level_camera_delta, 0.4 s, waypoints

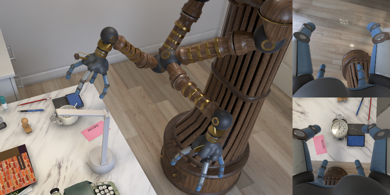R -243 1017 1134, -42 86 -28, 21 39 89, 167, tips 0 -93 179, 94 0 179, 0 93 179, -93 0 179. L 292 1158 773, -21 96 -17, -97 -18 13, 195, tips 0 110 179, 110 0 179, 0 -110 179, -110 0 179. Camera 1183, 4 69 72, 100 -6 0

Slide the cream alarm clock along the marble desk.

R500501500500500500501t500500500i500500500m500500500r500500500 L500507500500500500500
